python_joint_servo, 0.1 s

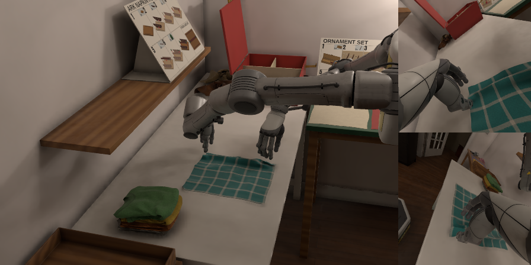R joints 36 49 -57 128 57 -57 -1, 480 -78 65, 1 3 -100, 23 97 4, 44, tips 14 21 134, 25 80 135, 6 81 135, -11 81 132. L joints 86 20 -125 50 2 32 93, 730 -54 64, 1 -4 -100, -22 98 -4, 43, tips 14 -21 134, 25 -80 135, 6 -81 135, -11 -81 131. Torso joints 740. Base. Camera 125 1362 888, 37 -82 -45, -92 -39 -4
right.servo_j([0.622, 0.860, -1.003, 2.229, 0.992, -0.991, -0.023])
right.gripper.move(0.044)
right.move_thumb(0.014, 0.021, 0.134)
right.move_index(0.025, 0.080, 0.135)
right.move_middle(0.006, 0.081, 0.135)
right.move_ring(-0.011, 0.081, 0.132)
left.servo_j([1.499, 0.352, -2.178, 0.877, 0.043, 0.555, 1.617])
left.gripper.move(0.043)
left.move_thumb(0.014, -0.021, 0.134)
left.move_index(0.025, -0.080, 0.135)
left.move_middle(0.006, -0.081, 0.135)
left.move_ring(-0.011, -0.081, 0.131)
torso.move(0.740)
base.move(0.000, 0.000, 0.000)

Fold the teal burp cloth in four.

right.servo_j([0.677, 0.808, -1.035, 2.194, 1.039, -1.001, -0.080])
right.gripper.move(0.043)
right.move_index(0.025, 0.081, 0.135)
left.servo_j([1.488, 0.384, -2.170, 0.877, 0.031, 0.601, 1.570])
left.move_index(0.025, -0.081, 0.135)
